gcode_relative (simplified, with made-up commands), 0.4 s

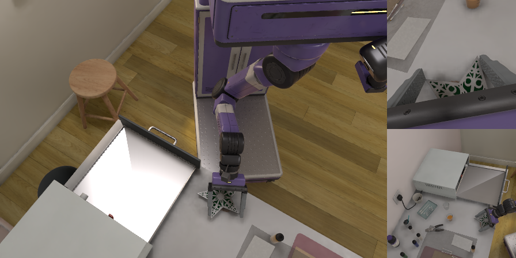R 678 -198 32, 74 -9 -67, -12 -99 0, 102. Camera 854 -323 1058, -45 3 -89, 6 100 0

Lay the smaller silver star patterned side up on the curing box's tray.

G91 G1 X5.4 Y-18.8 Z46.6 A0.0 B0.0 C0.0 S98.2
